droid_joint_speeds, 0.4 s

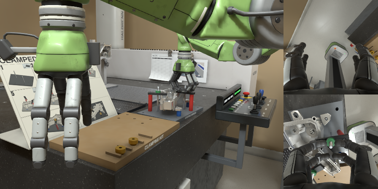R joints 28 -9 51 65 128 137 -60, 450 -390 949, 0 0 -100, -95 32 0, 17, tips 18 -16 130, 18 17 130, -18 10 128, -18 -10 128. L joints 31 -26 85 52 123 143 -148, 414 397 1025, 0 0 -100, 49 -87 0, 126, tips 18 74 147, 18 -74 147, -18 -74 147, -18 74 147. Torso joints 823. Base. Camera 174 664 1157, 40 -89 -20, -91 -42 2

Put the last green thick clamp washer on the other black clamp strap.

[0.00, 0.00, 0.01, 0.00, -0.01, 0.01, -0.01, 0.81, 0.000, -0.018, 0.006, 0.000, 0.026, 0.005, 0.000, 0.011, 0.000, 0.000, -0.011, 0.000, 0.00, 0.00, 0.00, 0.00, 0.00, 0.00, 0.00, 0.00, 0.000, 0.000, 0.000, 0.000, 0.000, 0.000, 0.000, 0.000, 0.000, 0.000, 0.000, 0.000, 0.000, 0.000, 0.000, 0.000]
